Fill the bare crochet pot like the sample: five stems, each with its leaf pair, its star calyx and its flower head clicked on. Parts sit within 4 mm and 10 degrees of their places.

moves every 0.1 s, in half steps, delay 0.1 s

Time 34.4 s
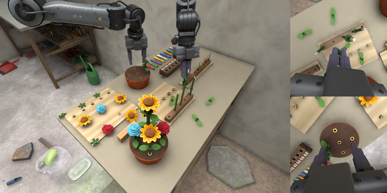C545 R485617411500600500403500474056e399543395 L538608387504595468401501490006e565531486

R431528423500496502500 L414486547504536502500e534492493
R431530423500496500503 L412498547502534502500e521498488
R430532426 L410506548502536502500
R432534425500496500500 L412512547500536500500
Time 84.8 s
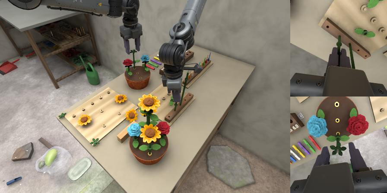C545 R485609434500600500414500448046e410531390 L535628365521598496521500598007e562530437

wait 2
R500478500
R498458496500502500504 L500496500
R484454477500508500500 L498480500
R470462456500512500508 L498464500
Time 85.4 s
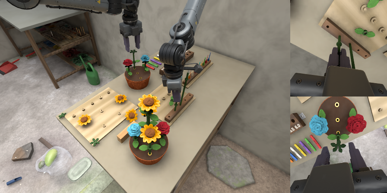C545 R484602432501600501413501451046e405530390 L535626365521598495520500598007e563530437

R456486433500516500500 L498458502
R449510420500520500512 L493458511
R447526414498522500500 L472466530500504500500
R445532418498522500504 L454474554500508500500
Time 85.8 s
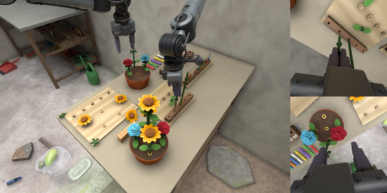C545 R475602418501600501408501462058e390524389 L533618367520598495521501598007e565530442

R447538418500520500500e450476504 L444480573500512500500
R447542418500520500504e458478507 L436484579502512500500
R447542418500520500500e466480507 L432486582502512500500
R447544420500520500504e474484502 L430486580500512500500
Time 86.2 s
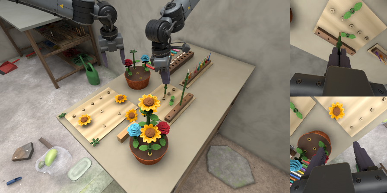C545 R463610400501600500403501477066e380519391 L520614383520598494529500596007e570528445

R449546420498522500500 L432488580500514500500
R449546422500522500503 L434488580500514500500
R449544422500520500500 L434486582500512500500
R449544420500520500500 L436486578502512500500
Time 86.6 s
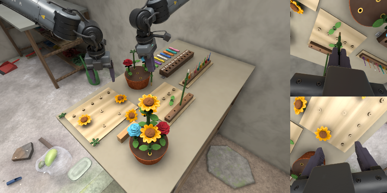C545 R451622380500600500400500495073e377517390 L503610403520598491540501592007e573527439

R449546420500520502500 L449492560502510500500
R449546422500520500500e506500479 L465494541
R453544422498520500500 L486496519500502500500
R452540426498518500500
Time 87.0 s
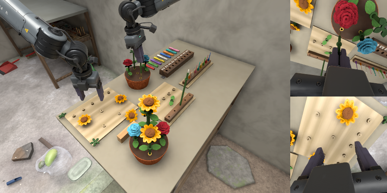C545 R439632362500600500401500511073e379517386 L495609413519598490544500590007e569528435

R463532445500514500500
R475522462500510500500
R488510481500506500500
R498502494
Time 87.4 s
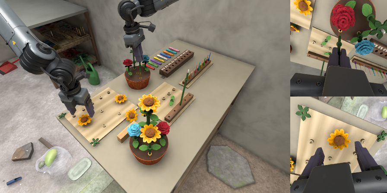C545 R434637353500600500402500519073e381518384 L495609413519598490544500590007e569528435

hold
hold
L500512502
L500522502
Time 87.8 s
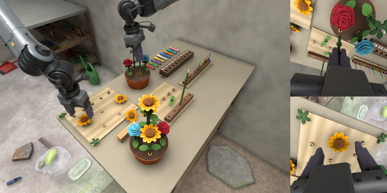C545 R434637353500600500402500519073e381518384 L495611413519598490544500590007e569528435

L498522502
L498518500
hold
hold
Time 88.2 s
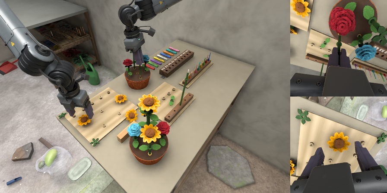C545 R434637353500600500402500519073e381518384 L495614413519598490545500590007e568529435

hold
hold
R498514502 L502508500
R498530502498502500500 L502514500
R500540502 L500516500
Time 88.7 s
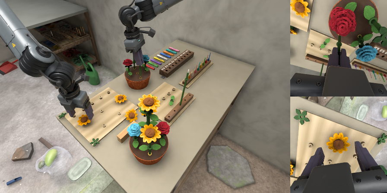C545 R433642353500600499402500520073e383520384 L495616413519598490544500590007e567529435

R500540500 L500514500
R500532498 L500512500
R500522498 L500510500
R500512502 L500508500
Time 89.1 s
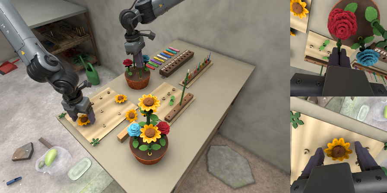C545 R433648353500600499402500520073e388522384 L495618413519598490544500590007e566529435

hold
hold
R500500500500500500472 L500498500500500500517
hold
L500500500
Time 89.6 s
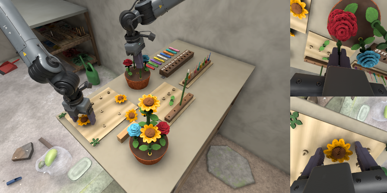C545 R433648353500600499402500520073e388523384 L495618413519598490545500590007e566529436

hold
hold
hold
hold
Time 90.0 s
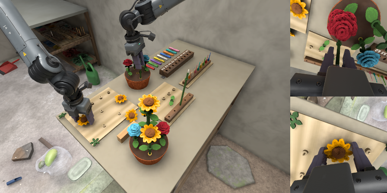C545 R433648353500600499402500520055e388523384 L495618413519598490544500590024e566529436

hold
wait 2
L500482500
L500458500
L500434500
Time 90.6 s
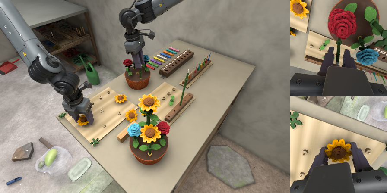C545 R433648353500600499402500520055e388522384 L495612413519598490544500590024e568529435

L500420500
L502426500502502500500
R500496500 L504444496502504500500
R500480500 L509482485504508500500
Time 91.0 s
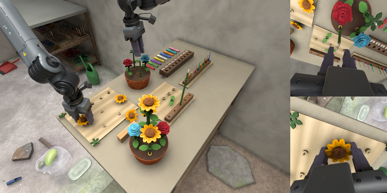C545 R433648353500600499402500520055e388522384 L496598413518598491546500589024e572527435

R502462504e470484500 L514518473506514500500
R514448525e463482509 L519550464508520499500
R532442550e466484521 L525570460510526499500
R544442569 L527580460510528501500
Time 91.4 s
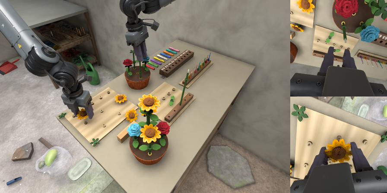C545 R438636361500600499402500520055e381519386 L501610404518598495561493579024e570528441

R549446578 L525582460510528501500
R553450582 L523582458510526501500
R553452582 L523582460510526503500e469510487
R553454584 L525580460508526503500e470508476
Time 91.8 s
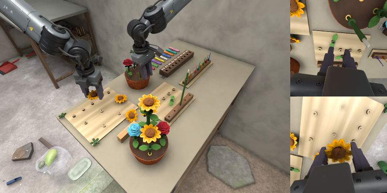C545 R449624379500600499402500520055e378518393 L506629395516599499576488564024e563530441

R553456584 L523574464508526503500
R553458584 L516556471506520502500
R555458584e514510503 L510536479504512502500
R555458584e521512490 L505518492
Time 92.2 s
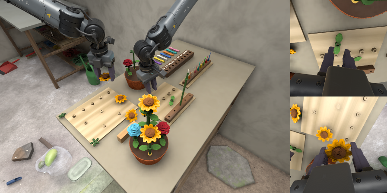C545 R461615398500600499402500520055e379519397 L509640390514599502583487553024e558531434

R553460584e531516485
R553460584e541520481
R553460584e550524476
R555460582e560528477
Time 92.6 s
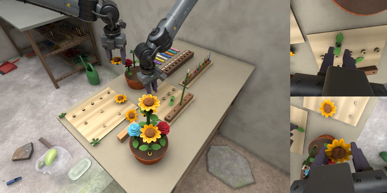C545 R471607414500600499402500520055e388524392 L509640389514599502583487554024e557531433

R551464580e567526484
R539474563e556520495
R528486542e538512503
R514494521e518506503
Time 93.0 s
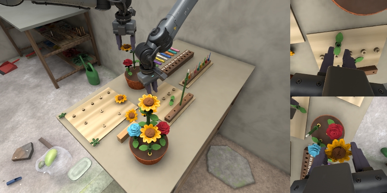C545 R480601428500600499402500520055e400528390 L509640390514599502583487554024e557531433

hold
hold
hold
R511496513
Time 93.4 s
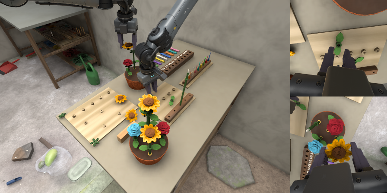C545 R481601429500600499402500520055e401528390 L509640389514599502583487554024e557531433

R522494524
R524504528
R522516524
R511520515
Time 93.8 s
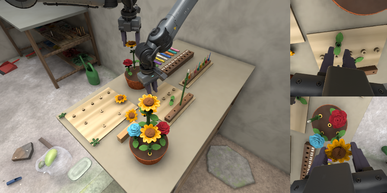C545 R485602434500600499402500520055e407530392 L509640389514599502583487554024e557531433

R504520506
R500520500
R500516500
R500516500
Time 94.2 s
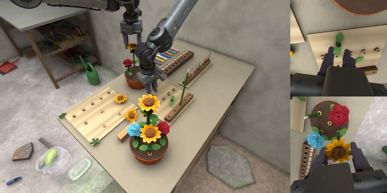C545 R486605435500600499402500520055e408531394 L509640389514599502583487554024e557531433

R498518498
R496516496
hold
hold
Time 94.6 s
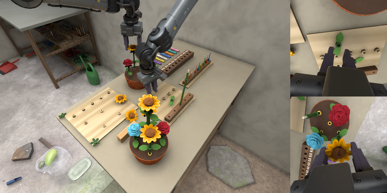C545 R486607435500600499402500520055e408531394 L509640389514599502583487554024e557531433

R498506498 L502512502494500502506
L506526503491500507500
R498504498 L508538503487500509500
L504542500487500509500
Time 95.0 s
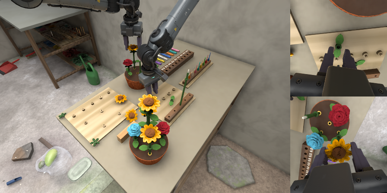C545 R486607435500600499402500520055e408531394 L511647390510599494584495554030e559531433

R498502498 L502534498492500505500
L500522496
L502510498
hold
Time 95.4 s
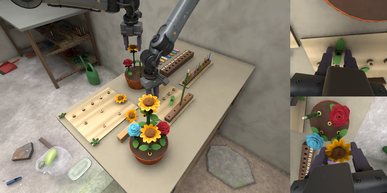C545 R486607435500600499402500520055e408531394 L511651389508599492584497554030e557531431

L500500500
R498502500500500500519 L498500500498500500482
hold
hold
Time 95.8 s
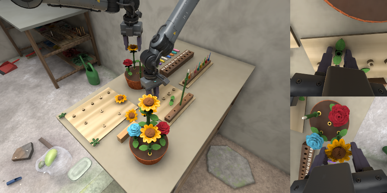C545 R486607435500600499402500520055e408531394 L511651390508599491584498554030e557531431

R500502498
hold
hold
R500498500
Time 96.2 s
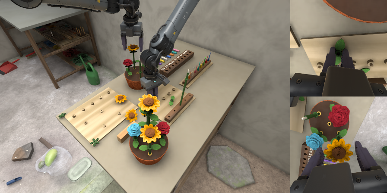C545 R486607435500600499402500520074e408531394 L511651390508599491584498554017e557531431

L500500500500500500493
L500500500500500500504
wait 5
R500480500
R498458498
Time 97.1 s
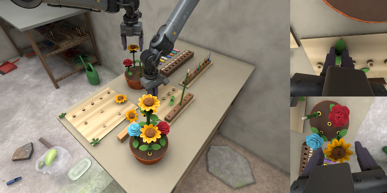C545 R486606435500600499402500520074e408531394 L511651390508599491584498554017e557531431

R489448491
R480450478500502502495
R466474453
R458500429500502500491
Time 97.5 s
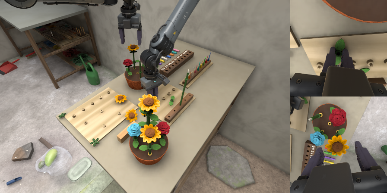C545 R483595431500600500402500520074e402529390 L511651390508599491584498554017e557531431

R453518418
R457528417500502500497
R461534417
R465538415500502500497e456482548 L500500500500498500500
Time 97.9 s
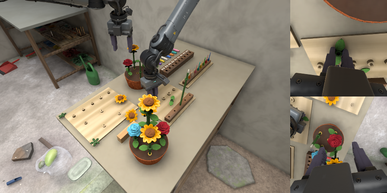C545 R472601411500600500402500522062e386523396 L511651390508599491584498554017e557531431

R467540412e472486550 L500490502500494502500
R466542408498502500496e486492549 L498478502500488502500
R471544412e501500542 L497466508500478502500
R471544410500502500497e512506529 L491458511500468504500
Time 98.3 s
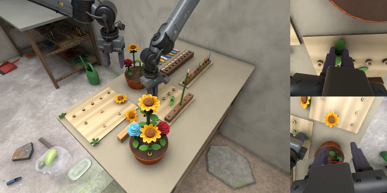C545 R466609394499600500403500523055e383522407 L510647390508599492580499560017e560531435

R472544408 L491454513500464504500
R474544408500502500496 L491454513500464504500
R476544406 L489456513500464504500
R478544405498502500500 L487456513500464504500
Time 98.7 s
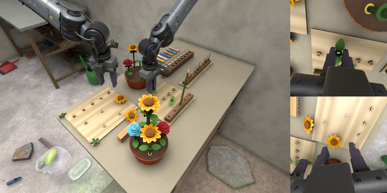C545 R459621371500600500403500524048e390525408 L508636393506600494558501582017e562530444

R478544405 L487456515500464504500
R478544405500502500500e534514449 L489458517500464504500
R480544405e535512441 L487458515500464502500
R478544405500502500500e537510437 L487458515500464502500
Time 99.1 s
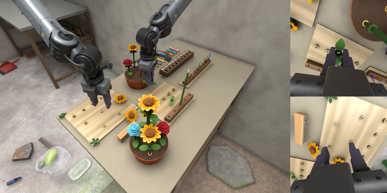C545 R455631350500600500403500525048e398528398 L505626397504600496533503594017e562529453

R478544407 L487458517500464504500
R479540415500502500500 L489458517500464504500
R481530435 L487458515502464502500
R486520457 L485458515502464502500
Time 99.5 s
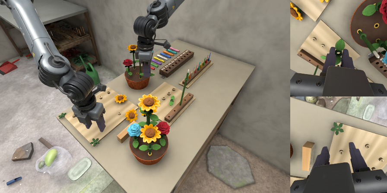C545 R450639332500600501404500527048e406529384 L502616400503600497505502600017e562528459

R492510481 L485458517502464502500
L487460517502464502500
L487460515502464502500
R498500500 L487460515502466502500
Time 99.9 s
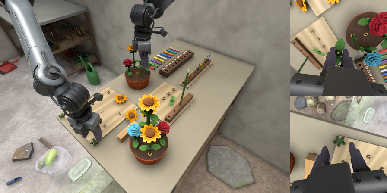C545 R449641329500600500404500526048e407529382 L499607404501600499477501597017e562528462

L491470513500474502500
L495480508500482500500
L498490504
L498496500500498500500
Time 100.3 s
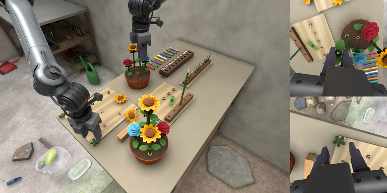C545 R449641329500600500404500526048e407529382 L498602406501600500463501593017e564527462

hold
hold
L495498512
L490496525
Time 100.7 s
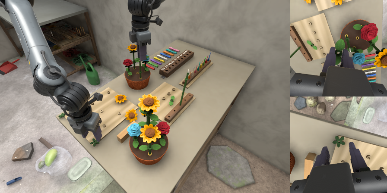C545 R449641329500600500404500526048e407529382 L497602407501600500463500593017e565527461

L489502533
L491512531
L494528521
L497538508
